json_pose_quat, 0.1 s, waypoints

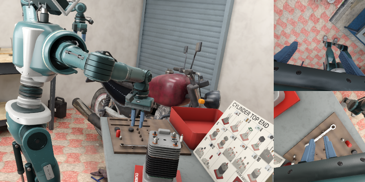R 303 -417 138, 0 -1 -100, -61 79 -1, 24. L 356 348 371, 0 0 -100, 0 -100 0, 110. Base. Camera -396 -1345 592, 57 78 -26, 82 -56 12
{"right": {"position": [0.303, -0.417, 0.138], "rotation": [0.001, -0.323, 0.946, -0.004], "gripper": 0.024}, "left": {"position": [0.356, 0.348, 0.371], "rotation": [0.000, -1.000, -0.001, 0.000], "gripper": 0.110}, "base": [0.000, 0.000, 0.000]}

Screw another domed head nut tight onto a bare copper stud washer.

{"right": {"position": [0.301, -0.380, 0.115], "rotation": [0.002, -0.522, 0.853, -0.004]}}
